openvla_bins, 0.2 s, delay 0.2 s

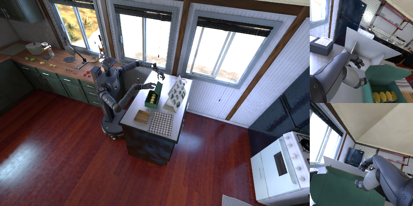R -5 -187 1601, 76 22 61, 65 -35 -68, 36, tips 15 21 124, 23 72 125, 7 73 125, -10 40 67, -22 39 58. L 78 -318 1833, -7 96 -25, -100 -8 0, 36, tips 15 -21 124, 24 -72 125, 6 -72 125, -10 -40 66, -22 -39 60. Base. Camera 1327, 4 -68 -73

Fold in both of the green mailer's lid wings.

112 146 112 151 112 136 97 128 128 128 128 128 128 128 128 128 128 128 128 128 128 128 128 128 128 128 128 128 96 128 128 128 128 128 128 128 128 128 128 128 128 128 128 128 128 128 128
